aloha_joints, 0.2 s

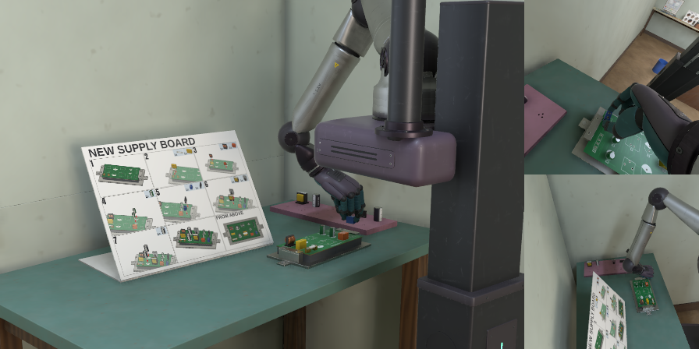R joints 33 72 29 97 113 -71 30, 392 -177 74, 10 -31 -95, -96 -29 -1, 8, tips 15 30 124, 15 62 126, 7 44 69, -10 41 61, -22 40 55. Torso joints 864. Base. Camera -822 1009 513, 78 -59 -20, -60 -80 0
[0.579, 1.255, 0.514, 1.700, 1.979, -1.241, 0.518, 0.08, 0.015, 0.030, 0.124, 0.015, 0.062, 0.126, 0.007, 0.044, 0.069, -0.010, 0.041, 0.061, -0.022, 0.040, 0.055, 0.864, 0.000, 0.000, 0.000]

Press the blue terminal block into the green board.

[0.577, 1.313, 0.514, 1.645, 2.029, -1.245, 0.562, 0.00, 0.016, 0.034, 0.124, 0.016, 0.058, 0.125, 0.007, 0.044, 0.068, -0.010, 0.041, 0.061, -0.021, 0.040, 0.056, 0.864, 0.000, 0.000, 0.000]
